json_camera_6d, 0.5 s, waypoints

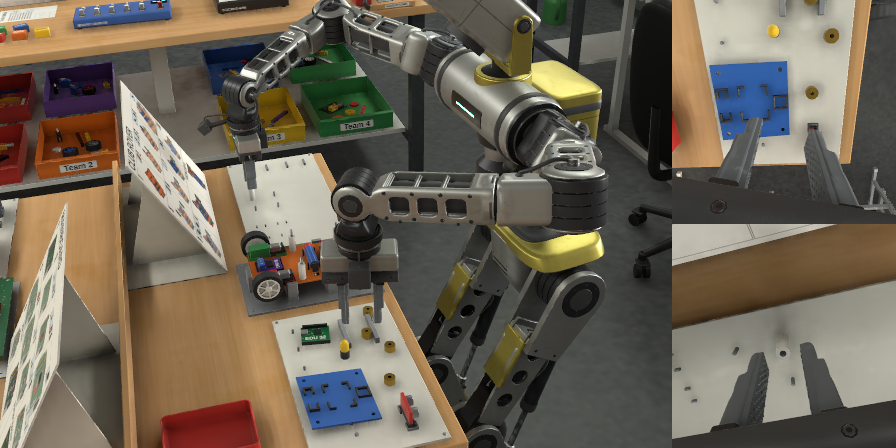R -189 -98 1885, 5 85 53, -25 -50 83, 29. L 39 136 1296, 5 85 53, 100 -3 -4, 38. Base. Camera 948, -5 -85 -53
{"right": {"position": [-0.189, -0.098, 1.885], "rotation": [-0.968, 0.168, -0.185, -0.245, -0.500, 0.830], "gripper": 0.029}, "left": {"position": [0.039, 0.136, 1.296], "rotation": [0.020, -0.527, 0.849, 0.999, -0.030, -0.042], "gripper": 0.038}, "base": [0.000, 0.000, 0.000]}

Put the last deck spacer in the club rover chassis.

{"right": {"position": [-0.188, -0.078, 1.896], "rotation": [-0.968, 0.168, -0.184, -0.245, -0.500, 0.830], "gripper": 0.029}, "left": {"position": [0.039, 0.136, 1.296], "rotation": [0.020, -0.527, 0.849, 0.999, -0.030, -0.042], "gripper": 0.038}, "base": [0.000, 0.000, -0.001]}
